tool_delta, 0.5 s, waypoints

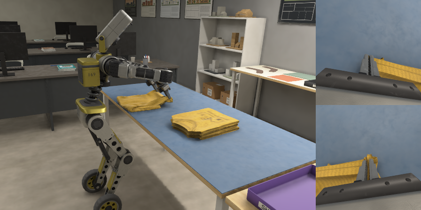R 97 576 1882, 46 85 25, 48 0 -88, 8. L 6 583 2088, 47 85 25, 47 -1 -88, 3. Base. Camera 646, 1 32 95, 100 -3 0

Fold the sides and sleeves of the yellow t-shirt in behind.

R486498454500495501499 L485501453500495501497 B500500500
